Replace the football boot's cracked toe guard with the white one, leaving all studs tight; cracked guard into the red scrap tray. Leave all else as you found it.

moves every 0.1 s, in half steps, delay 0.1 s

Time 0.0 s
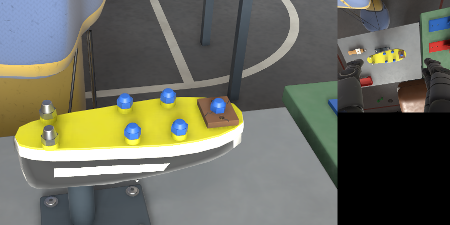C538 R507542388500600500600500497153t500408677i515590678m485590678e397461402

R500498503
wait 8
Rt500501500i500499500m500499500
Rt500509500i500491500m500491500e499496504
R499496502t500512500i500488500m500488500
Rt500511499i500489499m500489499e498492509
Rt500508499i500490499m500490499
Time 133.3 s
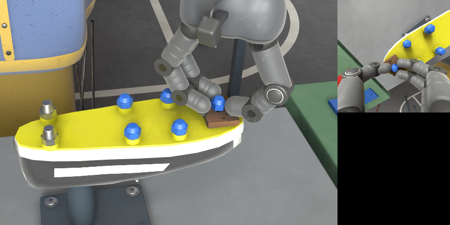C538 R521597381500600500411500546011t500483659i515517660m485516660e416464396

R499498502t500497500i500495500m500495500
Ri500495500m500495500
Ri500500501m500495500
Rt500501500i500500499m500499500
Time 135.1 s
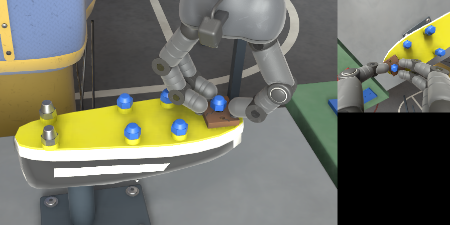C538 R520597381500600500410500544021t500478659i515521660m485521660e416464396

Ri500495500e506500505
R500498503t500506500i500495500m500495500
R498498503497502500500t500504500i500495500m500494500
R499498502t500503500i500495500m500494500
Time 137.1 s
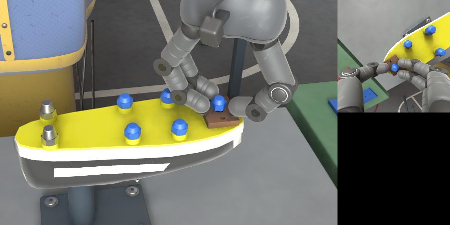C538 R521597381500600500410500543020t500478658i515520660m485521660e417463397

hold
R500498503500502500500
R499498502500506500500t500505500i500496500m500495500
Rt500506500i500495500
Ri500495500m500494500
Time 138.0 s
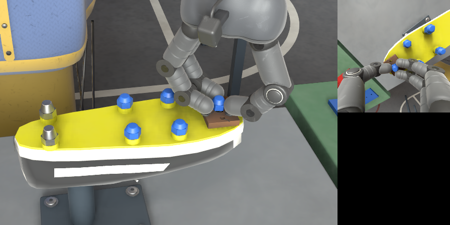C538 R521597381500600500411500546006t500485659i515513660m485512661e417463397

Rt500501499i500500499m500499498
Rt500504499i500499499m500498498
R502498501498498499500t500506498i500498498m500497498
R502498501500496500500i500497498m500496498
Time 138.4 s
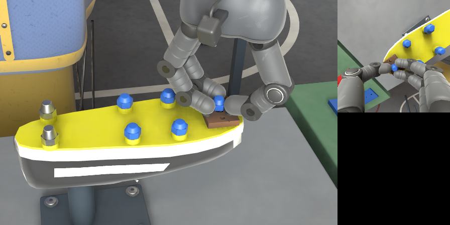C538 R521597381500600500411500546005t500484658i515512660m485511660e417463397

R499498502500496500500t500502498m500497498
R499498502500496500500t500500499i500499500m500499500
Rt500498500i500501500m500501500
Rt500497500i500503500m500503500
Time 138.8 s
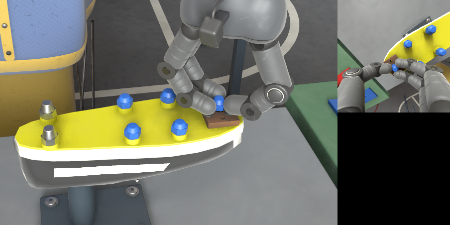C538 R521597381500600500410500543004t500485658i515512660m485511660e417463397

Rt500496500i500504500m500504500
Rt500496500i500505500m500505500
Rt500496500i500507500m500509500
hold
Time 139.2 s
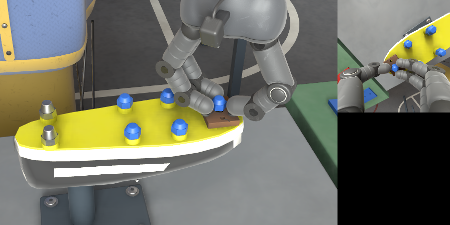C538 R521597381500600500410500543014t500480658i515516660m485516660e417463397

Rm500504500
R500498503t500499501
hold
hold
R500498503500504500500
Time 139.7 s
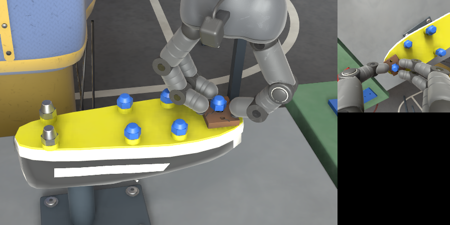C538 R521597381500600500410500543021t500478659i515521660m485521660e417463397

R500498503500506500500t500505500i500496500m500496500
R499498502500506500500t500506500m500495500
Ri500495501m500495500
Rt500504500i500495501m500495500
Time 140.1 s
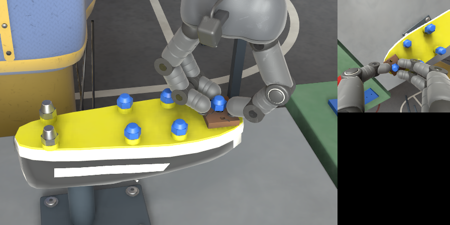C538 R521597381500600500411500546013t500482659i515518660m485518660e417464396

Rt500503500i500495500m500495500
Rt500503500i500494500m500495500
Rt500498500i500494500m500495500
Rt500498499i500500499m500494499
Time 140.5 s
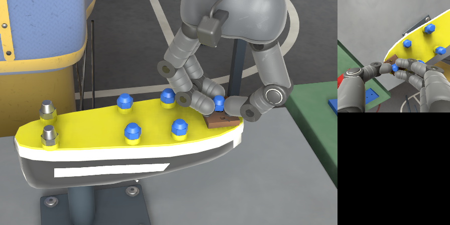C538 R521597381500600500411500546005t500485659i515512661m485513661e417464396

R500498503500498500500t500501499i500499499m500499499
R500498503500496500500t500504498i500498498m500499498
R502498501499496502500t500506497i500496498m500498498
R500498503499496502500t500503499i500498499m500498499
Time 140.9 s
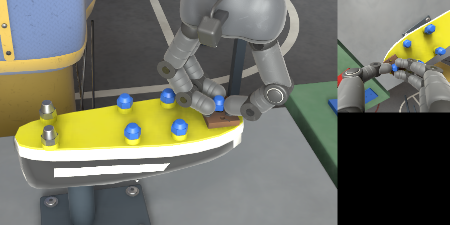C538 R521597381500600500410500545005t500484659i515512660m485511660e416463396

Rt500501500i500499500m500499500
Rt500498500i500501500m500501500
Rt500496500i500503500m500502500
Rt500495500i500504500m500504500
Rt500495500i500505500m500505500
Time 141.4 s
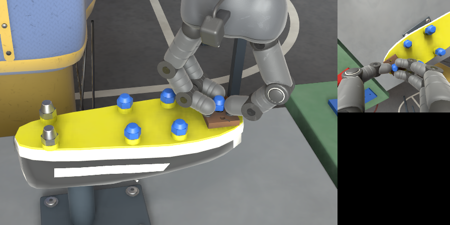C538 R521597381500600500410500543008t500482659i515513660m485513660e417463397

Rt500496500i500508500m500508500
Rt500498500i500506500m500506500
Ri500503500
hold
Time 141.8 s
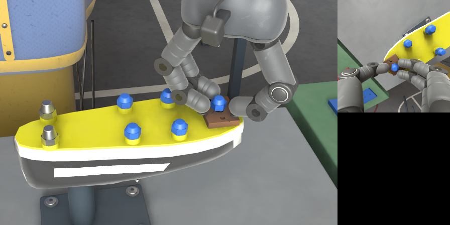C538 R521597381499600500410500543019t500478659i515520660m485519660e417463397

hold
R500498500498502499500
R498498499498504499500t500506500i500496500m500495500
R497498500500504500500i500495500
Rt500506500i500495500m500495500
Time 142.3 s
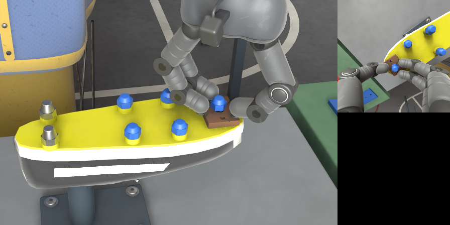C538 R521597380500600499410500545019t500479659i515520660m485520660e417463397

Rt500504500i500495500m500495500
Rt500503500i500495500m500495500
Rt500498500i500495500m500495500
Ri500495500m500494500
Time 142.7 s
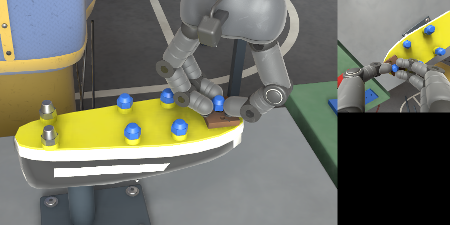C538 R520597380500600500411500545007t500484659i515514660m485514661e417463397

Ri500495499m500494499
R502498501t500502499i500499499m500499499
R502498501500498500500t500504499i500499499m500498498
R502498501500496500500t500506497i500498498m500497497
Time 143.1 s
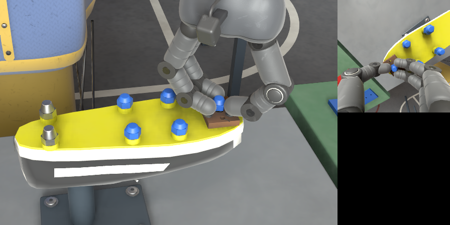C538 R520597381500600500411500545006t500483659i515510660m485512661e417463397

R502498501500496500500t500504498
Rt500500499i500499500m500499500
Rt500497501i500501501m500501501
Rt500496501i500503501m500502501
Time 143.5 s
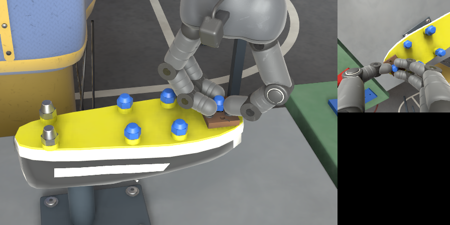C538 R520597381500600500410500543005t500484658i515510660m485512661e417463397

Rt500495500i500504500m500504500
Rt500495500i500505500m500505500
Rt500496500i500510499m500509499
Rt500499500i500508500m500508499
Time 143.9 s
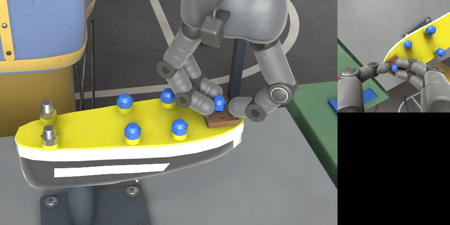C538 R521597380500600500410500543015t500478659i515515660m485516661e417463397

Ri500505500m500505499
Ri500501500m500501500
Rm500499500
Rm500498500
R499498502500502500500
R498498503500504500500t500504500i500496500m500496500
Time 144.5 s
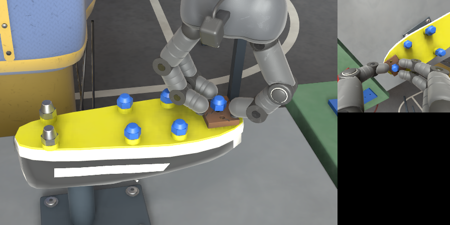C538 R521597380500600500410500544021t500478659i515521660m485521660e417463397

R499498504500504500500t500505500i500495500m500495500
Ri500495500m500495500
Rt500503500i500495500m500495500
Rt500503500i500495500m500495500
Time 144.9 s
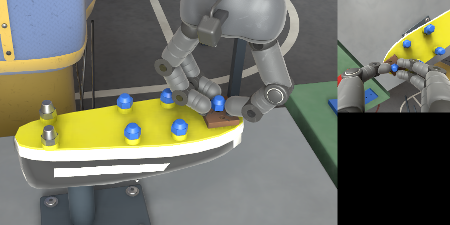C538 R520597381500600500411500545010t500483659i515515660m485515660e417463397

Rt500503500i500495500m500495500
Rt500498500i500495500m500495500
R499498502i500499500m500495500
Rt500500499m500499499
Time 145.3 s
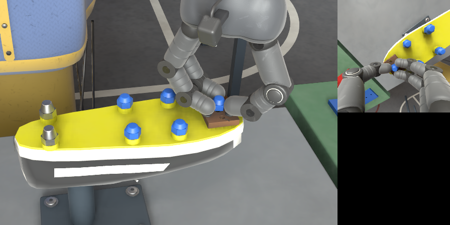C538 R520597381500600500411500545006t500483659i515511661m485511661e417463397

R500498500500498500500t500504499i500498499m500499499
R502498501500496500500t500506498i500497498m500498498
R502498501500496500500t500504498
R499498502t500499500i500499500m500499500
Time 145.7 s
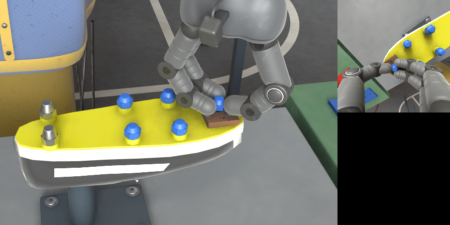C538 R521597381500600500410500544004t500485658i515511660m485511660e417463397

Rt500497500i500501500m500501500
Rt500496500i500503500m500502500
Rt500495500i500505500m500504500
Rt500495500i500506500m500505500
Ri500508500m500510500
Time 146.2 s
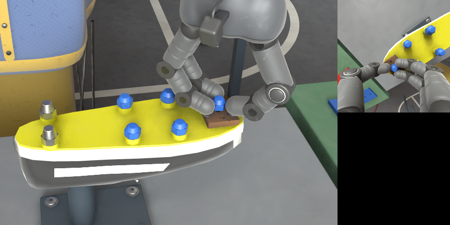C538 R520597381500600500410500543012t500479658i515514660m485514660e417463397

Rt500499500m500508500
Rm500504500
Ri500501500
hold
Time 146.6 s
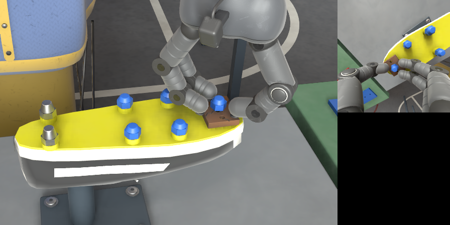C538 R520597381500600500410500543021t500478658i515521660m485521660e417463397

Rm500499500
R500498503498502499500
R500498503498504499500t500505500i500496500m500496500
R500498503500504500500i500495500m500495500
Ri500495500m500495500
Rt500503500i500495500m500495500
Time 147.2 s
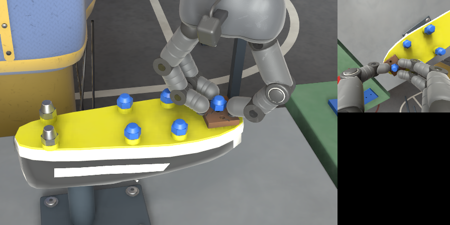C538 R520597381500600500411500545015t500481658i515518660m485518660e417463397

Rt500503500i500495500m500495500
Rt500503500i500495500m500495500
Rt500499500i500495500m500495500
Ri500499500m500494500
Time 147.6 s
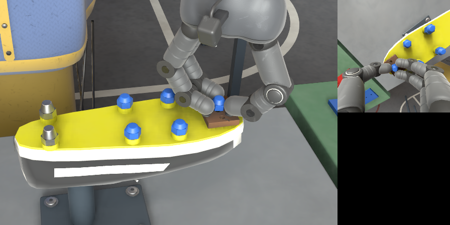C538 R521597381500600500411500545006t500484659i515513660m485513661e417464397

Rt500501499i500499499m500499499
R502498501500498500500t500504498i500498498m500499498
R502498501500496500500t500506498i500497498m500498498
R500498503500496500500t500503499i500498499m500498499
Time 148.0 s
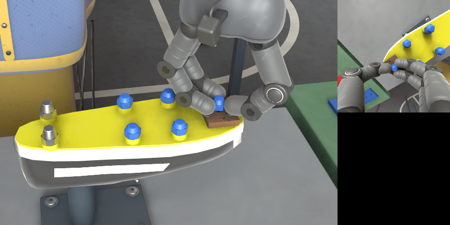C538 R521597381500600500410500545005t500484658i515511660m485511660e417463397

Rt500499500i500499500m500499500
Rt500497500i500501500m500500501
Rt500496500i500503500m500502500
Rt500496500i500504500m500504500
